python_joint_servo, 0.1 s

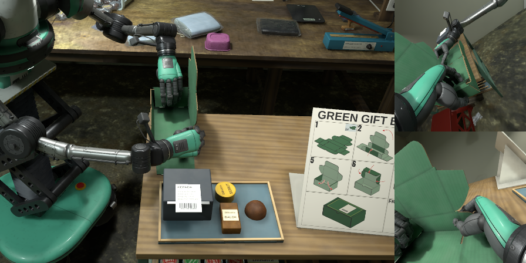R joints 46 3 -18 61 88 -52 -17, 635 53 858, -15 90 -42, 91 29 30, 0, tips 23 41 121, 22 52 126, 7 50 126, -12 48 121, -26 48 109. L joints 27 44 -15 117 69 -74 -23, 481 166 856, 6 -9 -99, -55 83 -11, 43, tips 15 -18 125, 21 -76 125, 4 -77 125, -13 -76 121, -28 -77 110. Torso joints 204. Base. Camera 976 -828 1639, -27 72 -64, 92 39 6
right.servo_j([0.801, 0.061, -0.317, 1.059, 1.544, -0.902, -0.292])
right.gripper.move(0.000)
right.move_thumb(0.023, 0.041, 0.121)
right.move_index(0.022, 0.052, 0.126)
right.move_middle(0.007, 0.050, 0.126)
right.move_ring(-0.012, 0.048, 0.121)
right.move_little(-0.026, 0.048, 0.109)
left.servo_j([0.471, 0.767, -0.259, 2.035, 1.208, -1.297, -0.409])
left.gripper.move(0.043)
left.move_thumb(0.015, -0.018, 0.125)
left.move_index(0.021, -0.076, 0.125)
left.move_middle(0.004, -0.077, 0.125)
left.move_ring(-0.013, -0.076, 0.121)
left.move_little(-0.028, -0.077, 0.110)
torso.move(0.204)
base.move(0.000, 0.000, 0.000)

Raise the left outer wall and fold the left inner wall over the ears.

right.servo_j([0.785, 0.078, -0.339, 1.066, 1.558, -0.892, -0.290])
right.move_thumb(0.019, 0.065, 0.110)
right.move_index(0.020, 0.032, 0.117)
right.move_middle(0.005, 0.038, 0.120)
right.move_ring(-0.011, 0.044, 0.119)
right.move_little(-0.027, 0.048, 0.108)
left.servo_j([0.475, 0.765, -0.262, 2.030, 1.207, -1.297, -0.411])
left.move_index(0.021, -0.075, 0.125)
left.move_ring(-0.013, -0.075, 0.121)
left.move_little(-0.028, -0.078, 0.110)
base.move(0.000, 0.000, -0.001)
